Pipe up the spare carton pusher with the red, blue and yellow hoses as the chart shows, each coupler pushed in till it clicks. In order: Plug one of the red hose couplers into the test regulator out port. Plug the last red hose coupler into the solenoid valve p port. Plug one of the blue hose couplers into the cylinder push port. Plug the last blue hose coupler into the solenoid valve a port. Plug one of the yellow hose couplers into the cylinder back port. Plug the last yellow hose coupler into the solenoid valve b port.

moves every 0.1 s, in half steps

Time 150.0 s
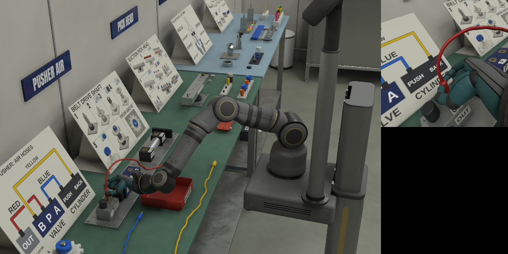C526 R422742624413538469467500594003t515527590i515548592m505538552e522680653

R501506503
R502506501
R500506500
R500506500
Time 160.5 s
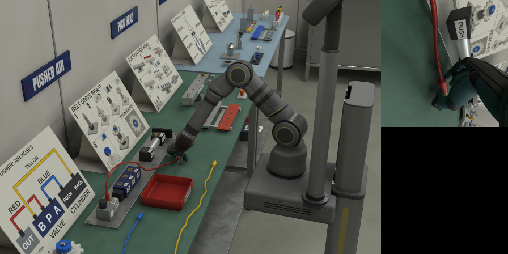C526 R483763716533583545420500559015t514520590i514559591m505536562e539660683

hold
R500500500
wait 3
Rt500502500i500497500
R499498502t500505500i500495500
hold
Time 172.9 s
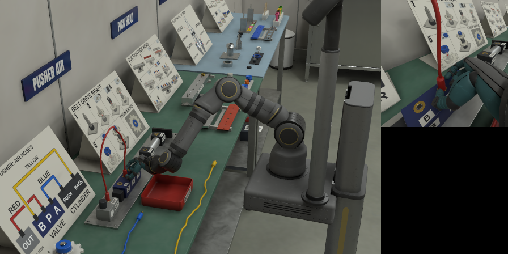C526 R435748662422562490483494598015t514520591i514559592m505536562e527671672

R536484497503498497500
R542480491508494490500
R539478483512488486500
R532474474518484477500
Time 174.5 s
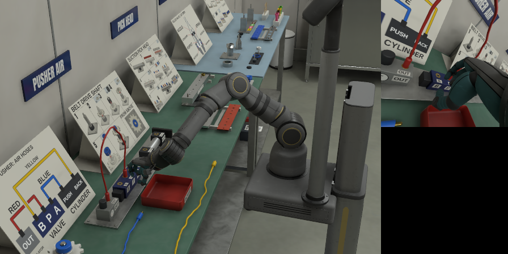C526 R448736631473596509433475570015t514520591i514559592m505536562e532664661

R507510460525476469500
R509514462527476470500
R509516462527476470500
R509516462528478468500
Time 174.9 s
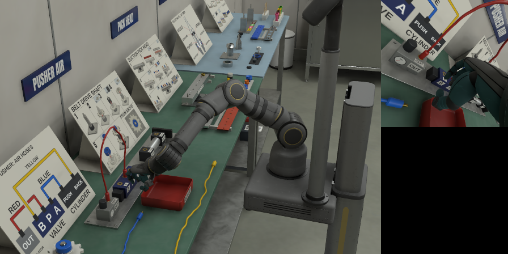C526 R450739625489597521420478556015t514520591i514559592m505536562e529668656

R508516464526478467500
R508516464526476467500
R508518464525476469500
R506526468525476469500
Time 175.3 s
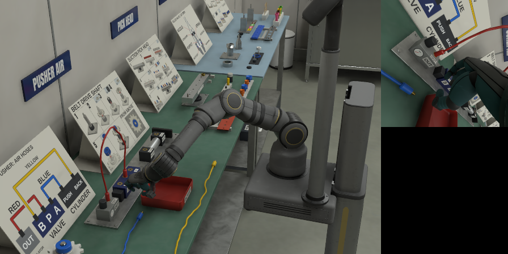C526 R452741620502594534411486544015t514520591i514559592m505536562e526674650

R502534473525478469500
R497546480525478471500
R494552487520482476500
R494546493516486483500
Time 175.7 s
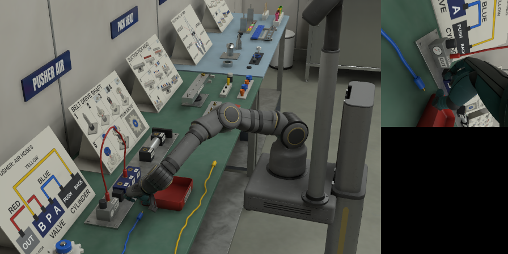C526 R452749616513586549405497530015t514520591i514559592m505536562e524684643

R494536498511490489500
R496520500
hold
hold
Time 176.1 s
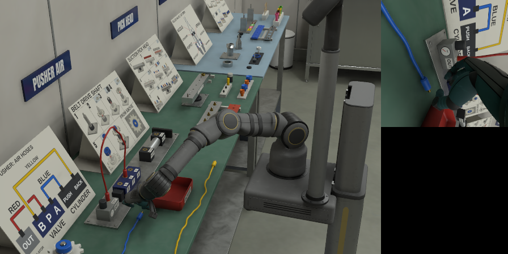C526 R451753616514584553404499527015t514520591i514559592m505536562e523688640

hold
R502512501501500498500
R502526501
R504546501
R503554503
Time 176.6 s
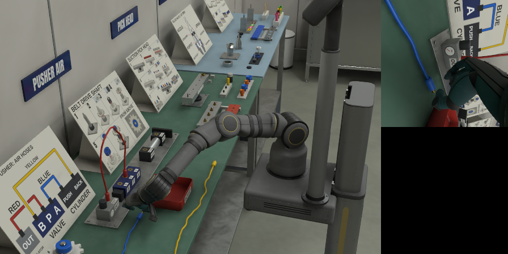C526 R451756616515584553404500527015t514520591i514559592m505536562e523691639

R503548503502500501500
R500534504
hold
hold
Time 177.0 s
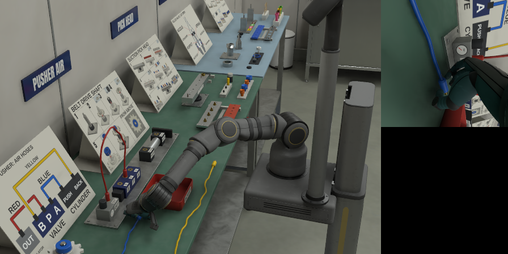C526 R452763616515583554404500527015t514520591i514559592m505536562e522694638

hold
hold
Rt501505500i501495500
hold
Ri500495500
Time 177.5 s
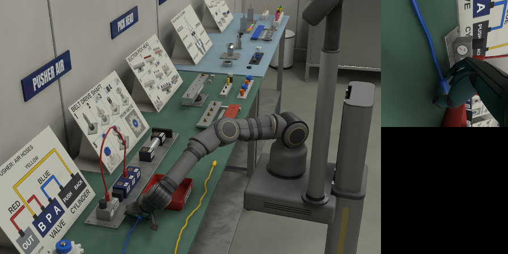C526 R452763616515583554404500527011t514523591i515556592m505536562e522694638

Ri500495500
Rt500501500i500495500
Rt500502500i501495500
Rt500502500i501495500
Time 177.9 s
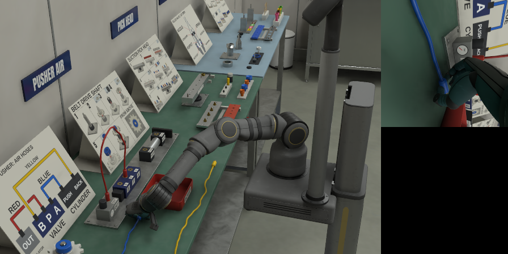C526 R452763616515583554404500527006t515525591i515551592m505536562e522694638

Rt500502498i501496498
Rt501512493i502488492m500500498
Rt503520487i504482486m500500497
R501496503t503522486i503481485
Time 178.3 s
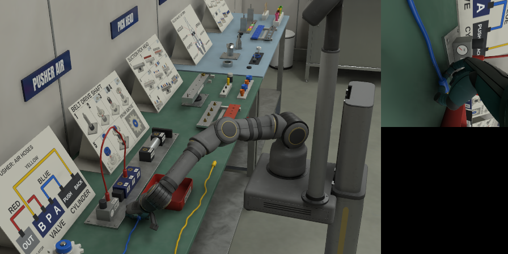C526 R452763616515583554404500527003t515527589i517548591m505536560e522694638

R499490502t503522487i502480485m500500497
R501476509499502502500t503522487i504479485m500500497
R503460514499506504500
R512448529498514506500i505479484m500500497
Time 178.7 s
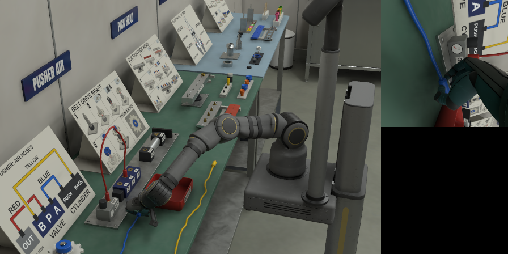C526 R452759617514584553404498528002t515528590i515548592m505536557e522692640

R525440545497524507500
R540440561496534509500
R555440574497542512500m500500498
R562442581499546514500
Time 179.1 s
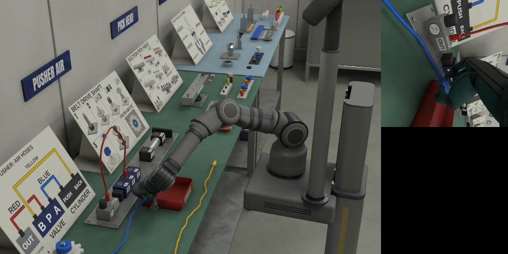C526 R459750627519586548411494546002t515528590i515548592m505536554e523681646

R565444586500548517500
R565452591499546519500i505479483m500501499
R563460594497542523500
R563470601495538528500
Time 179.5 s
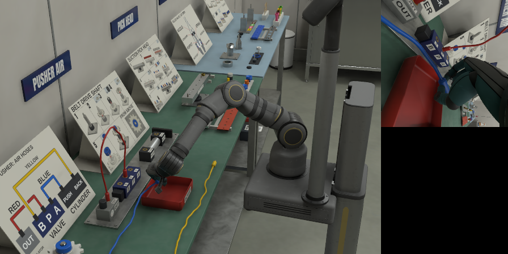C526 R468743639520588543425486565002t515528590i515548592m505537553e528669655

R563476607493534534500
R564482610491532538500
R565486612491530538500
R563488611493530540500
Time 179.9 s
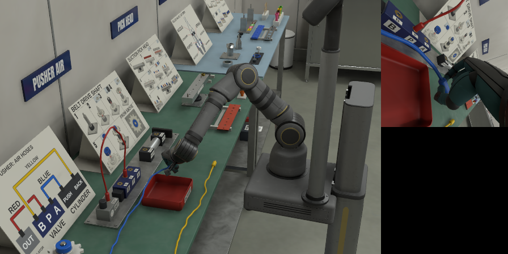C526 R479739659507593535444474579003t515528590i516548592m505537553e539656664

R560490613493530540500
R552490611493528540500
R539490613492524542500
R524492613491520544500
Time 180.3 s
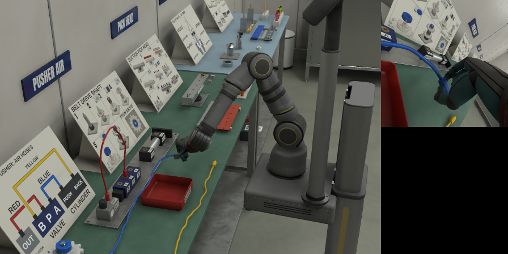C526 R486738677488594531464467587002t515528590i516548592m505537553e551648668

R511494612490516546500
R502496613488514545500
R498496613488512545500
R495496610488512547500
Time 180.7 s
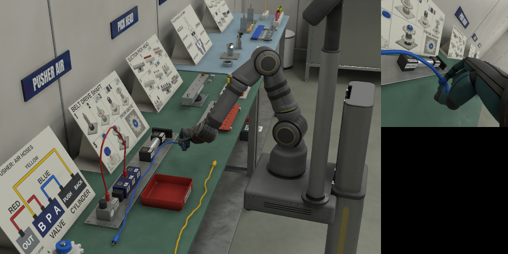C526 R486737696466590526481466592002t515528590i516548592m505537553e559645670

R494498607488512547500
R485498595485510548500
R472500579485508548500e488512540
R456500556485506548500
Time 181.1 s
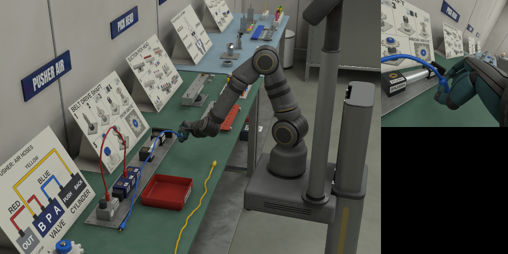C526 R483737710447582522493470595002t515528590i516548592m505537553e559645674

R442502537485504548500
R433502523485502548500
R427504516483500547500
R426504513483500547500
